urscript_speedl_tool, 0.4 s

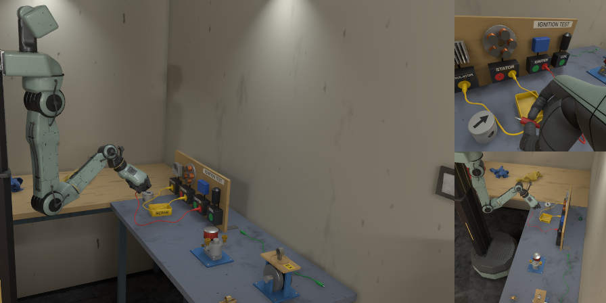R -375 717 1994, 4 88 47, 97 8 -25, 0, tips 22 42 129, 25 67 131, 8 54 76, -13 52 68. Base. Camera 830, 2 24 97, 100 -7 0

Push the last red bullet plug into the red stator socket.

speedl(in_tool([0.119, 0.104, -0.084, -0.53, 0.02, 0.38]), a=5)
rq_move(255)
set_thumb([0.000, 0.008, -0.004])
set_index([0.002, -0.008, -0.004])
set_middle([0.000, 0.000, 0.000])
set_ring([0.000, 0.000, 0.000])
set_base([0.000, 0.000, 0.000])
